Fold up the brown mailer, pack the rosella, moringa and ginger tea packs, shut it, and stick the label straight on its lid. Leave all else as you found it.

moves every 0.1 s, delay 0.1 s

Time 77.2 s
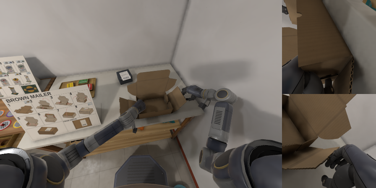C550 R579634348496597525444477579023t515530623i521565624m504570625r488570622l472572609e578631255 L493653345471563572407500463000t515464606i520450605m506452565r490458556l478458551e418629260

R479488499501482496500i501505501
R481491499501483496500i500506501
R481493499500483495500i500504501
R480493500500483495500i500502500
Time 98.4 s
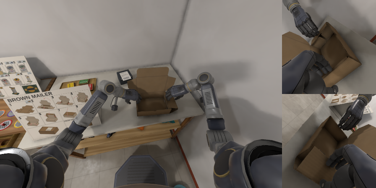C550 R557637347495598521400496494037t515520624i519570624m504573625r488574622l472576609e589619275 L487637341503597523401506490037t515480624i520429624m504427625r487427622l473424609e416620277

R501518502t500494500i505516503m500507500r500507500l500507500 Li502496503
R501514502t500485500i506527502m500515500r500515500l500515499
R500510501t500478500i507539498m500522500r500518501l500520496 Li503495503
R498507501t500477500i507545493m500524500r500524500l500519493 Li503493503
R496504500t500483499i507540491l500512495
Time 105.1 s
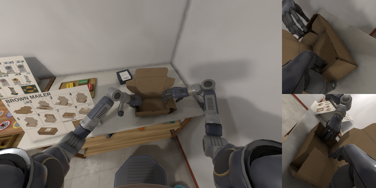C551 R552638345471593522404470499096t515490624i521600626m504605625r487605622l472603603e584624267 L491651340498597524401501489007t515469625i521446626m504446626r487445622l473444609e419623272

Lt502475491i498514494m500505497r501504498l500505500
Lt505460481i498521490m501509495r501506498l501503499
Lt506457476i498523488m501510494r501505498l501503499
Li499526486m501511494
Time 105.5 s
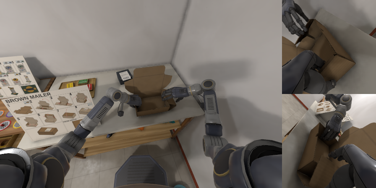C551 R552638345471593522404470499096t515490624i521600626m504605625r487605622l472603603e584624267 L491651340498597524401501489003t516465624i520447626m505447625r488448621l473449609e419623272

R500499498 Li498527486r500504498
R500498497 Li497527486l501502499
hold
hold
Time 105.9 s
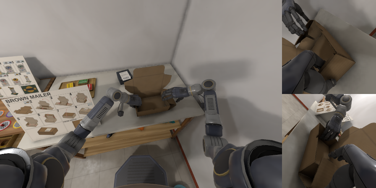C551 R552638344471593522404470499096t515490624i521600626m504605625r487605622l472603603e584624267 L491651340498597524401501489003t517465624i521447626m506447625r487448621l473450609e419623272

R499499499
hold
R499499501
R497499510500495500500
R494499518500491500500
R491501517500491500500 Lt503460477i497528485
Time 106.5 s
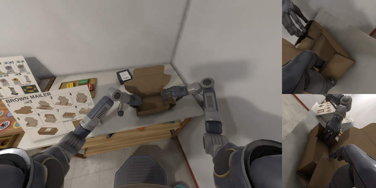C551 R551637347470593520405470495096t515490624i521600626m504605625r487605622l472603603e585622270 L491651340498597524401501489003t517465624i521446626m506447625r487448621l473450609e419623272

R489504512500493500500
R486506504
R485505498
R485500495
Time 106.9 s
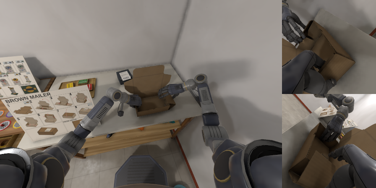C551 R547639352468593517405470487096t515489623i521600626m504605625r487605622l472603603e585618277 L491651340498597524401501489003t517465624i521446626m506447624r487448621l473450609e419623271

R486493495
R486492495500499502500
R487491496500499504500
R488490496500499505500t501502501
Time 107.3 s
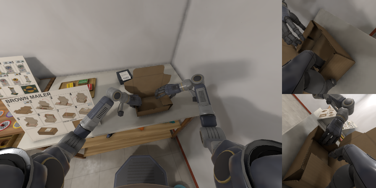C551 R540637350467593517406469486096t515488623i521600626m504605625r487605622l472603603e583620276 L491651340498597524401501489003t517465624i521447626m506447624r487448621l473450609e419623272

R489491496500499506500
R494495497
R498498498500500502500t500503501 Lt502460477r501503499l502501500
hold
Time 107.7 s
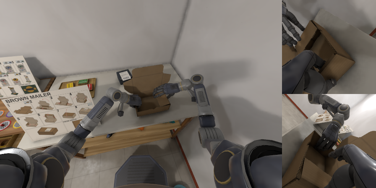C551 R537634349461590517408463485096t515488623i521600626m504605625r487605622l472603603e581620276 L491651340498597524401501489003t517465624i521447626m506447624r487449621l473450609e419623271

Rt500503501
Rt500502501i500500499m500496500r500497500l500497502
R501500499t500501500i500493499m500488500r500489500l500491504
R502500499m500488500r500489500l500491504
R503499500500499500500t500499500i500494499m500488500r500489500l500493503
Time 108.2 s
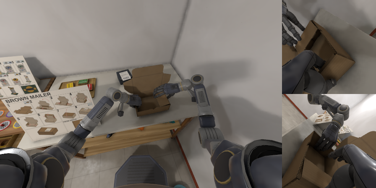C551 R537634349460590517409462485094t515489623i521596627m504599625r488600622l472599605e581621276 L491651340498597524401501489003t517465624i521447626m506447624r488449621l474450609e419623271

R503498500i500491499m500488500r500489500l500491503
R503498499i500489500m500488500r500489500l500484502
R503497499i500489500m500488500r500489500l500485501 Ll500501499
R502497499500499499500i500488500m500488500r500488500l500490500
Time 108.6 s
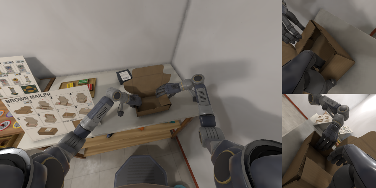C551 R538634349460590516409462485082t515487623i521584625m504583625r488585622l472585610e582620277 L491651340498597524401501489003t517465624i521447626m506447624r488449621l474450609e419623271

R500497499500499498500i500488500m500493500r500488500
R498499499501500494500i500494500m500495500r500494500l500496500
R497500499501501490500t500507502i500499500m499500500r500494500l500494500
R497501499501502488500t500518504i500496499m500497499e505496502
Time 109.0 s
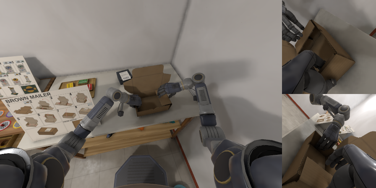C551 R539634349464592516407466484070t515487623i521571626m504572625r488572622l472574610e582619277 L491651340498597524401501489003t517465624i521447626m506447624r488449621l474450609e419623271

R497501499502502487500t501534504i500488497m500494498
R498502500502502487500t502547500i500481494m500490497
R498503500502502488500t502543496i500484494m500491497 Lt501460478i497529485l500499500
R496504499501502488500t503538492i499488496m500492498r500497500l500497500
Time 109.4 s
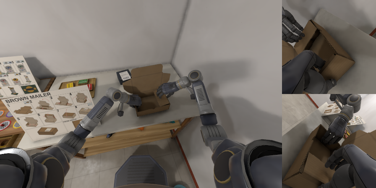C551 R539635350483597519402485486038t514510627i521559622m504566623r488568622l472570610e584618278 L491651340498597524401501489003t517466624i521447626m506448624r488449621l474451608e419623271

R495504498501501488500i499495498r500496500l500496500 Lt501457477i497526486m498508496r500501500l499499500
R494504498501501488500t505540482i499487500m501483499r500491500l500492500
R494505498501501489500t504529488i499483499m501481499r500485500l500485500 Lt502456476i497524486m499505497r500499501
R494504498502501489500t504518493i500487499m500487500r500484499l500484500 Lm501503499r500503499
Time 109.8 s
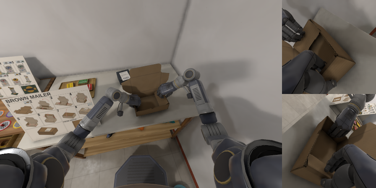C551 R541636350500598521401502489015t514523626i520550619m504557622r488565622l472566610e584616280 L490651340497597524401500488003t516467625i521449626m504450624r488451621l473450608e418623271

R495504498502501488500t503508497i500494498m499497500
R497503499502501488500t502504499i499500500m499502502l501495499
R499503499502502488500t502503500i500503501m499504502
R500503499501502488500t501502500 Lt502457476m501505497r501504498
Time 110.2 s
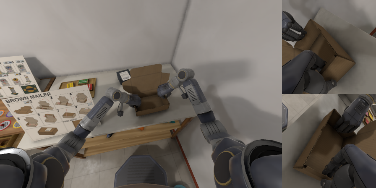C551 R541638350521595524403523492007t514521624i520542622m504545623r488548621l472549610e584615282 L491651340498597524401501488003t516467624i522449625m504449624r488451621l473450608e419623271

R501502499501502488500t501501500i500503501m500501500
R502504499501501492500t500501500
R503507499501499497500i500505502
R503508499t500516500i501509503m500509501r500509501l499505501
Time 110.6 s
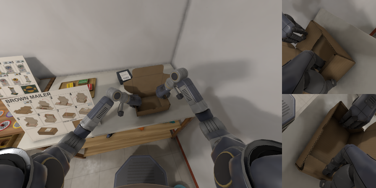C551 R542639350536590524408538495011t515519624i520543623m504547624r488547621l473549609e584613284 L491651340498597524401501489003t516466624i522448626m505448625r488450621l473450608e419623271

R504510499t501510500i501523502m500522501r499520502l499520500 Lt501458477i496527485m500507496
R504510500499499503500t502509499i501527501m500524501r500517501l499520501
Rt502507498i500526498r501509499l500513500
Rt502506498i500519496m500504500r501506499l501507499
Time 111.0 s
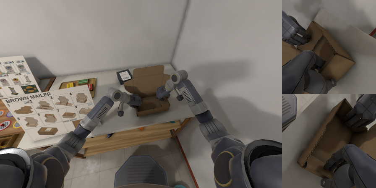C551 R543642351535590525408538494026t514523625i521562626m504566625r487564623l472565610e584615283 L491651340498597524401501489003t516466624i522448626m504448624r488450621l473450608e419623272

Ri500509498
R499499499500500500500i500496501
Ri500491503m500498500
Ri500491502
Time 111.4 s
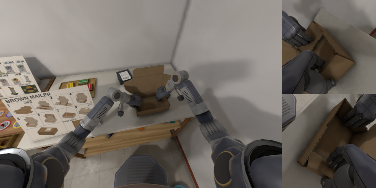C551 R544642351534591525407537494035t515525624i521578623m504571625r488569622l473572609e584615282 L491651340498597524401501489003t516466624i522448626m504448624r488450621l473450608e419623272

Rm500498500 Lm500506497r501506497
Rm500498500
R500501499500500501500m500498500
R501503499499499504500
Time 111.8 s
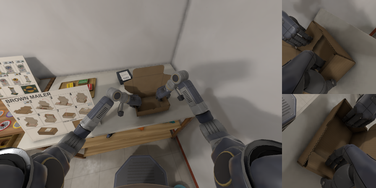C551 R544642351534591525407537494030t515524624i521570625m504570625r488570622l473572609e584615282 L491651340498597524401501489003t516466624i522448626m504448624r488450621l473450608e419623271

R502506500499499507500
R502508499498498509500
R502507499498497510500
R502506499498497510500t500504500
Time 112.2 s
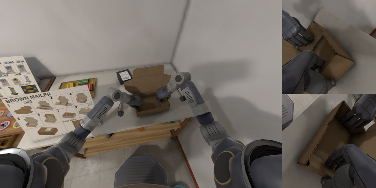C551 R544645351525594524404528491029t515525624i521569625m504569625r488570622l473572609e584617280 L491651340498597524401501489003t516466624i522448626m504448624r488450621l473450608e419623272

R501506499498497510500t500503500m499499500
R501507499499497510500m499500500
R502507499499497510500
R502506498498497510500t501502500 Lt500459477m500505498
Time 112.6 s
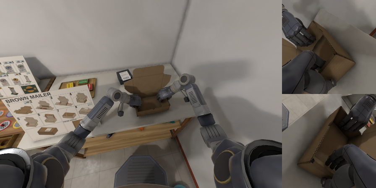C551 R544647351511597522402514487028t515526624i521569625m504568625r488570622l473572609e584618277 L491651340498597524401501489003t516466624i522448626m504448624r488450621l473450608e419623272

R501506498498497509500
R501504499499498505500m501500500
hold
R499500499500500500500t500502500m501501500
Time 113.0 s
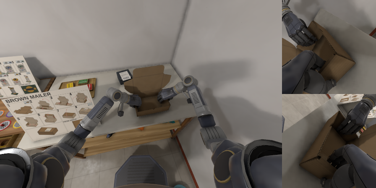C551 R544650350496598520402499482029t515525625i521569625m503569625r488570622l473572609e584619276 L491651340498597524401501489003t516466624i522448626m503448625r488450621l473450608e419623272

hold
R500500499m500495500r500495500l500495500
R501500500t500502500
R502501501501500500500t500504499i500499500m500499500r500495500l500494500
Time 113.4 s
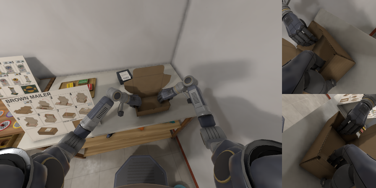C551 R544650350496598520402499482030t515524625i521569625m504569625r488569622l473572609e584619276 L491651340498597524401501489003t516466624i522448626m503448625r488450621l473450608e419623272

R502501501t502521494i500490498m500497498l500497500
R503500500t504535486i499482495m500492496
R502500500501500500500t505541480i499479492m500489495r500493498
R500500500501500501500t504533483m500493497
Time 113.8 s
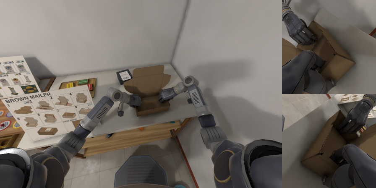C551 R546651351496598521402500482013t516535622i521561624m504563624r488564622l473566609e584619276 L491651340498597524401500488003t516466624i522448626m503448625r488450621l473450608e419623271

R498500500501500501500t504530484i500484493m500493498l500497500 L502499498
R498500500r500496499l500496500
R499500500501500500500i499483493m501492498l500496500
R500499500t504531483i498482493m501491497l500497500
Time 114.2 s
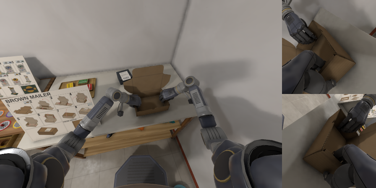C551 R547651351495597522402499482004t516540621i522558623m504560623r488561621l473563609e584619276 L491651340498597524401500488003t516466624i522448626m503449625r488450621l473450608e419623271

R500499499501500500500m500490496r501495498
Rt504531483i500481492m500490496r501494498l500498500
hold
hold
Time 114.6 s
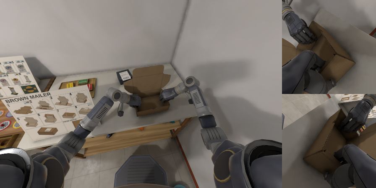C551 R547651352495597523402499482003t515540622i520558624m504559623r488560621l472561609e584619275 L491651340498597524401501489003t516466624i522448626m503448625r488450621l473450608e419623271

Ri500482492l501497499
hold
Lt499458477m501504498r501507496
hold
Rt502522490i500488495m500494497r500497499l500499500
Rt500505498i500497499m500498499r500499500l500499500
Rt500499500i500501500m500501500r500501500l500501500
Rt500498500i500503500m500503500r500503500l500503500
hold
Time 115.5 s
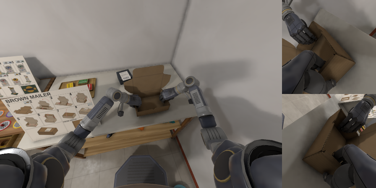C551 R547651352495597523402500482007t516537622i521559624m504560624r488561621l472560609e584619276 L491651340498597524401501489003t515466624i522448626m504448625r488450621l473450608e419623271

hold
Rl500501500
hold
R499499500502499501500i499500500
R499497502507498505500t500501499
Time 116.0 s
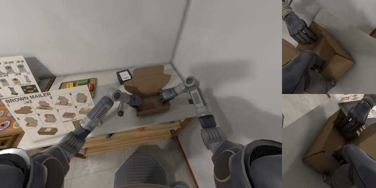C551 R547651352495597523402499482011t516536622i521562624m504562624r488563621l473563609e584619275 L491651340498597524401501489003t515466624i522448626m504448625r488450621l473450608e419623271

R499496504511497508500i499499500
R499495504512496509500
R499495504512496509500t500500499i501504501m500503501r500502500l500502500 Lt499459478i496528484r501506497
R498496504513496509500t500498501i501502501m500502501r500497500l500499500
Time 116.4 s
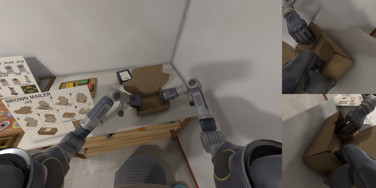C551 R546650354485592536403493477012t516535622i520562624m504563624r488563622l473563609e583622272 L491651340498597524401501488003t516466624i522447626m504448625r488451620l473450608e419623271

R499497505513496508500t500503500i501498499m500500501
R499498505513496508500t501511498i500492498m500497499r500497500
R500498504513496508500t501515496i500491498m500496499r500498499
R499498504513496507500t500510497i500494499r500497499
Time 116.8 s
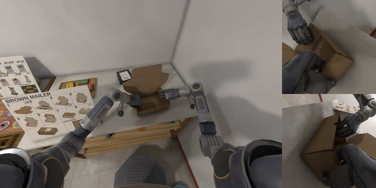C551 R545648357471580552406486469013t516535623i521563624m504564625r488562622l473563609e581625268 L491651340498597524401501488003t516466624i521447626m504448625r488451620l473450608e419624271

R498498504511496506500t500505499i500498500
R499499502506498504500t499501500i500501500m500500501r500498499
Rt499499501i500502501m500501501
Rt499498501i500502501
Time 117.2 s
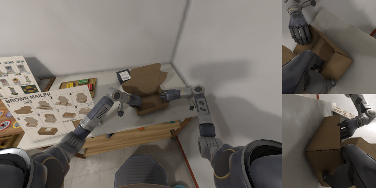C551 R545647359462569561409483462009t516537623i521560624m504562624r487562622l472564609e580626267 L491651340498597524401501488003t516466624i521447626m504449624r488452620l473450608e419623271

Rt499498500i500501500m500501500r500499500l501499500 Li497530483m500503499
R499499499501500500500t499501500i500499500m500499500r501500500
Rt500511497i500493498m500496499r500499500l500499500
R500499499500500500500t502526490i499485495m500492497r500497499
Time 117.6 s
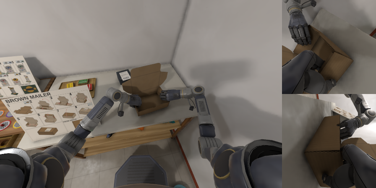C551 R545647359462569562409483462014t516534624i521563625m504563625r487562622l473563609e579626266 L491651340498597524401501488003t516465624i521447626m504448625r488452620l473450608e419624271

Rt505538480i499479491m501489495r500494498l500498499
Rt505536479r501493497l500496499
Rt506536479i499483492m501491496
hold
